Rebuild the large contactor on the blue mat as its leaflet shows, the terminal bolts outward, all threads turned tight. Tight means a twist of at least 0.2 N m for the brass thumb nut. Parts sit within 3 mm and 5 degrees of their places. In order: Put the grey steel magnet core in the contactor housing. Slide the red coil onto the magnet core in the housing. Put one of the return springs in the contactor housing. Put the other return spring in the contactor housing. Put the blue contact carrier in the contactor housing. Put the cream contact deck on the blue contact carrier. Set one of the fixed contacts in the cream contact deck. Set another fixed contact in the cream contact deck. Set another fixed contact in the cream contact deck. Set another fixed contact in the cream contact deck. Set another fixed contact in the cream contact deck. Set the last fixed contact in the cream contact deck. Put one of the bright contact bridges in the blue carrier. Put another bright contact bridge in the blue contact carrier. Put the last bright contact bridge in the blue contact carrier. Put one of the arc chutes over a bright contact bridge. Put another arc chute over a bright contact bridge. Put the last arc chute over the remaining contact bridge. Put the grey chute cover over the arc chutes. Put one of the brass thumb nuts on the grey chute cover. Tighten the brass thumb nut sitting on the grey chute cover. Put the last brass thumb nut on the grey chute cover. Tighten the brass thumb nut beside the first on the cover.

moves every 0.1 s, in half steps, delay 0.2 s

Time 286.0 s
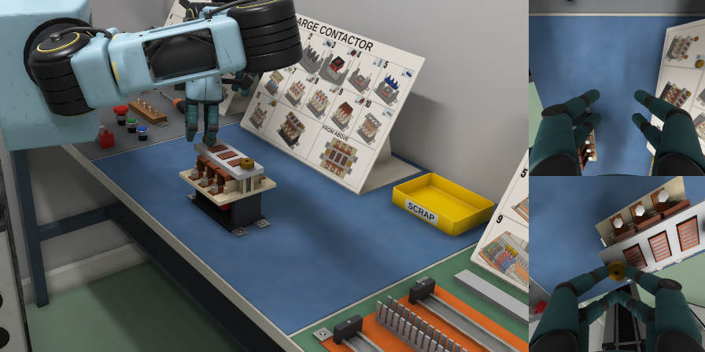C528 R471636547491600500496500400017t519483630i519517630m481506626r481496626e500565476 L482630592500600500580500560045t519531631i519470631m481470631r481530631e426547636

R507498511500598500500e496484500
R507498507502576500500e494482501
R507498505502564498500
R506498503500560498500t500525488i500463477
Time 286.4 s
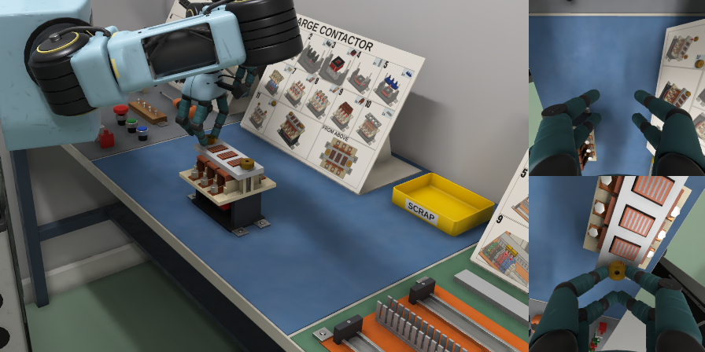C528 R472636550493600505440500420017t519484630i519517630m481506626r481496626e499563476 L482630592500600500580500560045t519531631i519470631m481470631r481530631e426547636

R506498503500558498500
R506498503500558500500
R506498501500558500500
R506498501500558500500
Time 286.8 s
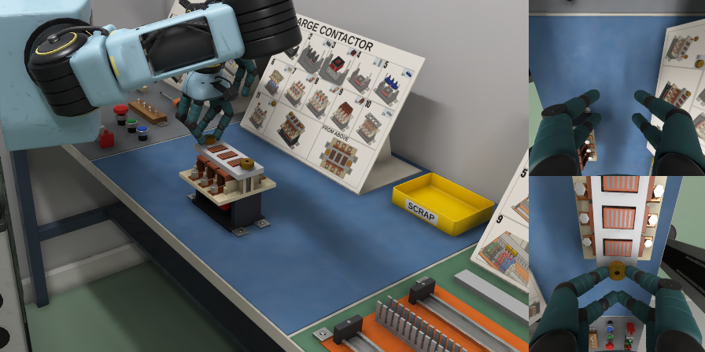C528 R473636551495600507418500443017t518484630i519517630m481506626r481496626e499561477 L482630592500600500580500560045t519531631i519470631m481470631r481530631e426547636

R506498501500558500500
R506498499500558500500
R506498499502558498500
R506498499502558498500
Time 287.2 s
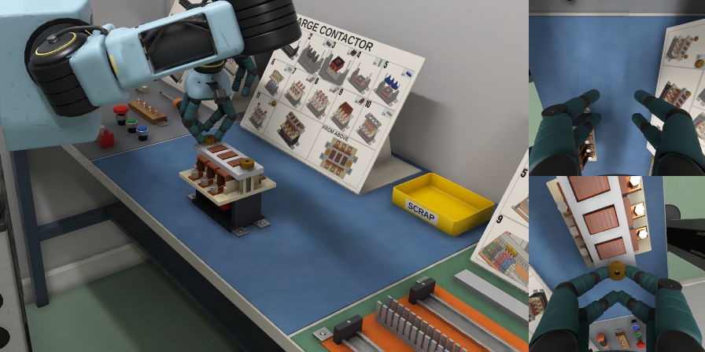C528 R474636551497600508404500471017t518484630i519517630m481506626r481496626e498560477 L482630592500600500580500560045t519531631i519470631m481470631r481530631e426547636

R506498499500558498500
R508498499500558500500
R508498497500558500500
R508498497500558500500
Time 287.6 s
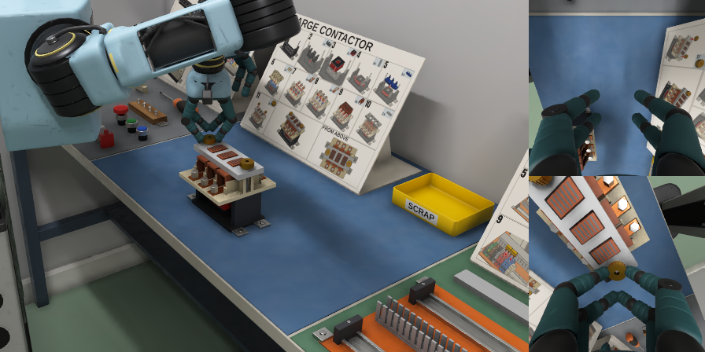C528 R476636551500600509400500502017t518484630i519517630m481506626r481496626e498558477 L482630591500600500580500560045t519531631i519470631m481470631r481530631e426547636

R506498497500554500500e495484505
R504498498500540500500
hold
Rt501524489i499463477
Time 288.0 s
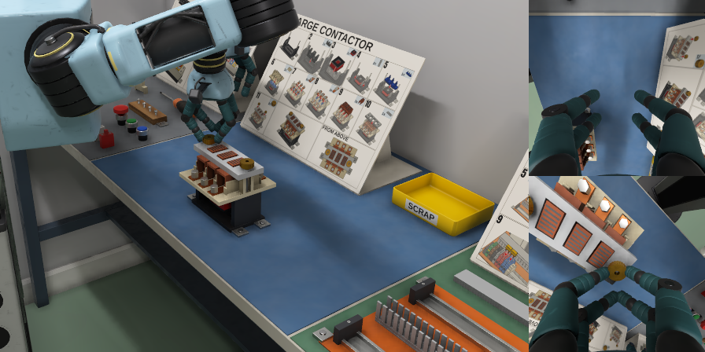C528 R477636551503600508405500530017t518484630i519517630m481506626r481496626e497556478 L482630591500600500580500560045t519531631i519470631m481470631r481530631e426547636

Ri499463477
Ri498463477
Ri498463477
R500500498500504500500i498463477
R500500498500512500500i498463477
R502500498500520500500i498463477
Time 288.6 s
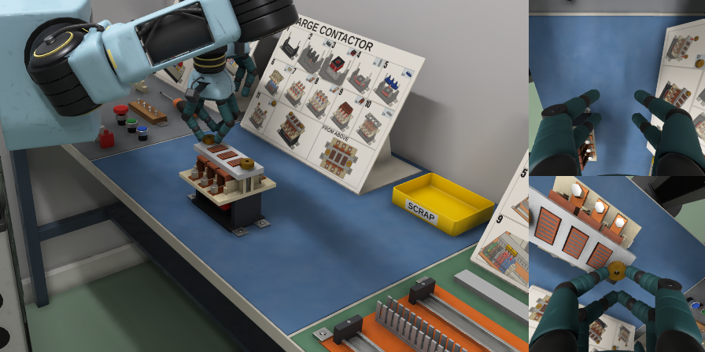C528 R477636551503600508406500534017t518484630i519517630m481506626r481496626e497555478 L482630591500600500580500560045t519531631i519470631m481470631r481530631e426547636

R502498498500526500500i498463477
R502498496500530500500i498463477
R502498496500532500500i498463477
R502500496500530500500i498463477
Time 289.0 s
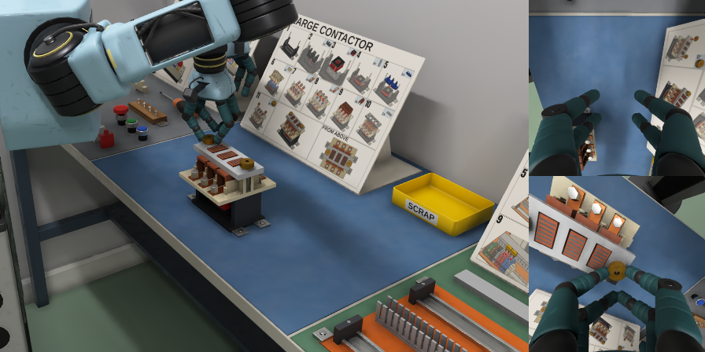C528 R477636551504600508409500542017t517484630i519517630m481506626r481496626e497555478 L482630591500600500580500560045t519531631i519470631m481470631r481530631e426547636

R502500496500522500500i498463477
Ri497463477
Ri497463477
Ri497463477
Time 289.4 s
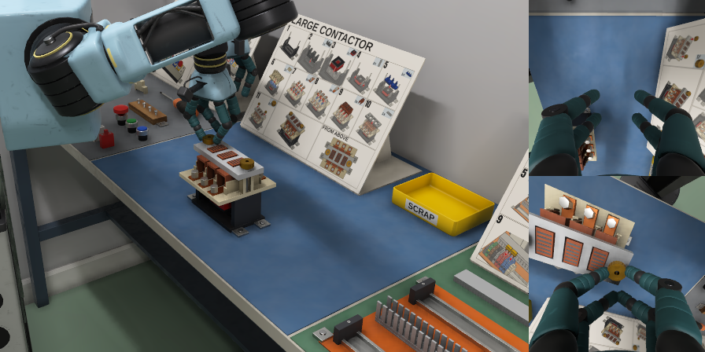C528 R478636550505600507416500554017t517484630i519517630m481506626r481496626e496554478 L482630591500600500580500560045t519531631i519470631m481470631r481530631e426547636

Ri497463477
Ri497463477
Rt501519492i498470484m500482490r500517490
R500498498t501507498i499489496m500494497r500506497
Rt500499500i500501500m500501500r500499500
Rt500497500i500503500m500503500r500497500
Rt500495500i500504500m500505500r500495500
Rt501485500i500513500m500517503r500482503
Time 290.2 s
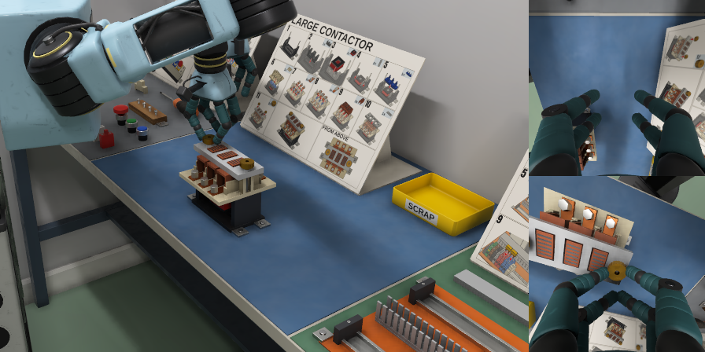C528 R478636550505600507417500555020t517483630i519519631m481508627r481494626e496554478 L482630592500600500580500560045t519531631i519470631m481470631r481530631e426547636

Rt501483501i500514500m500518504r500480504
Rt502484500i500508500m500517504r500482504
Rt501489500i500502500r500489502
Rt501494500m500506501r500494501
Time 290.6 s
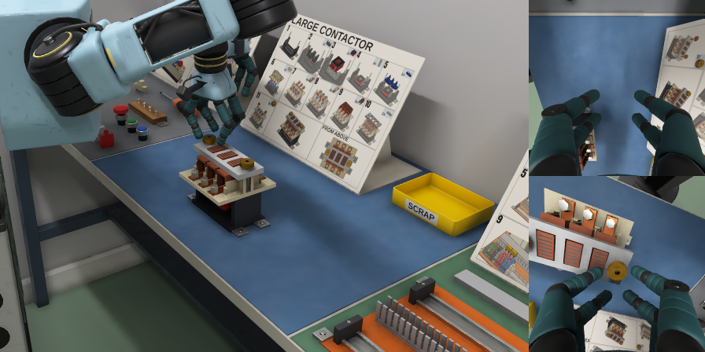C528 R478636550505600507417500556046t518469631i519531631m481522630r481479629e496554478 L482630591500600500580500560045t519531631i519470631m481470631r481530631e426547636

R498498498t500504500
R498486498t500507500m500502500r500498500
R498470498t500507500
R503444492
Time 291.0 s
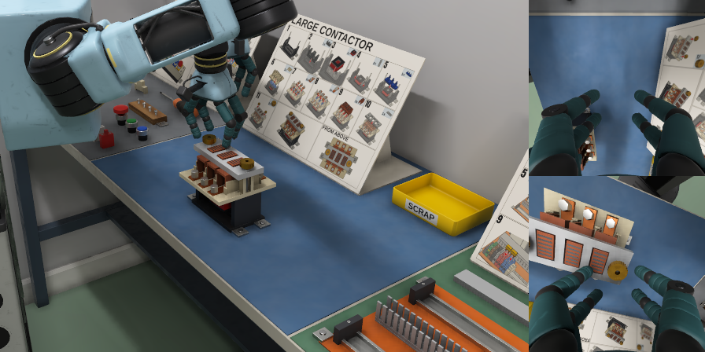C528 R478636550505600507417500556053t519462631i519531631m481529631r481471631e496554478 L482630591500600500580500560045t519531631i519470631m481470631r481530631e426547636

R514424478498500500500r500499500
R538414447494500503500
R559416420491500505500
R568428407491500507500
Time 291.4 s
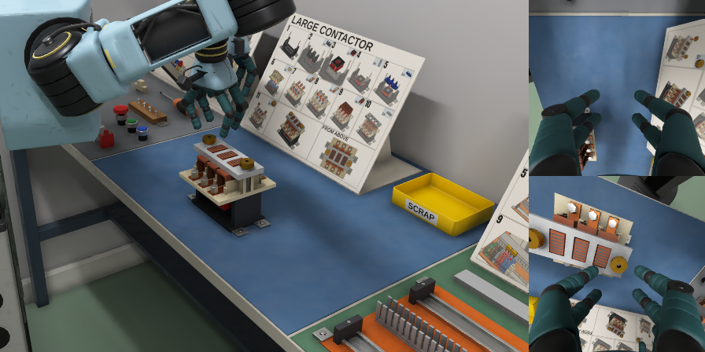C528 R479627549505600507417500556046t519469631i519531631m481530631r481470631e495551472 L482630592500600500580500560045t519531631i519470631m481470631r481530631e426547636

R566442410491500507500
R552458427493500505500
R536470449492500503500
R521482471
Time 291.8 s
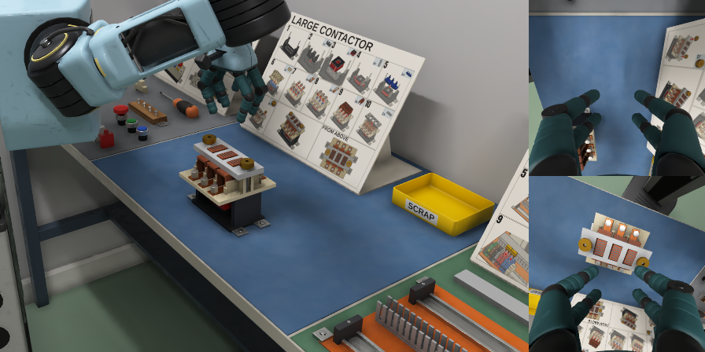C528 R489616536501600503417499556046t519469631i519531631m481530631r481470631e493552457 L482630591500600500580500560045t519531631i519470631m481470631r481530631e426547636

hold
hold
hold
R498500498
